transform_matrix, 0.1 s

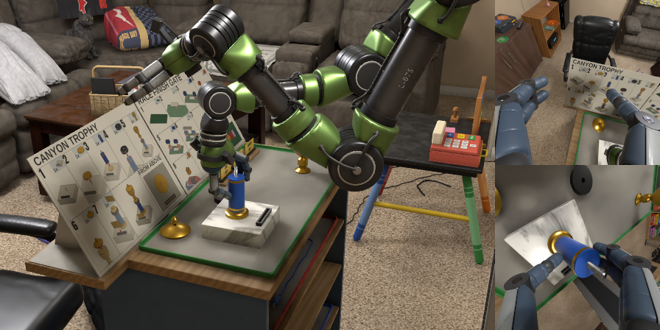R 542 95 928, -17 -48 -86, -29 -81 51, 44, tips 0 -31 145, 12 31 147, -12 31 147. L 648 320 1228, 81 14 -57, 17 -98 0, 87, tips 0 53 146, 12 -51 147, -12 -52 147. Base. Camera -16 1388 1614, 34 -84 -41, -93 -37 -1
right matrix: 0.941 -0.290 -0.173 0.542 -0.338 -0.807 -0.484 0.095 0.001 0.514 -0.858 0.928; gripper: 0.044; thumb: 0.000 -0.031 0.145; index: 0.012 0.031 0.147; middle: -0.012 0.031 0.147
left matrix: 0.566 0.174 0.806 0.648 0.102 -0.985 0.141 0.320 0.818 0.002 -0.575 1.228; gripper: 0.087; thumb: 0.000 0.053 0.146; index: 0.012 -0.051 0.147; middle: -0.012 -0.052 0.147
base: 0.000 0.000 0.000

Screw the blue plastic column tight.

right matrix: 0.998 0.049 0.028 0.540 0.057 -0.856 -0.514 0.094 -0.001 0.514 -0.858 0.928; gripper: 0.054; thumb: 0.000 -0.036 0.145; index: 0.012 0.035 0.146; middle: -0.012 0.036 0.146
left matrix: 0.566 0.174 0.806 0.648 0.101 -0.985 0.142 0.320 0.818 0.001 -0.575 1.228; index: 0.012 -0.052 0.147
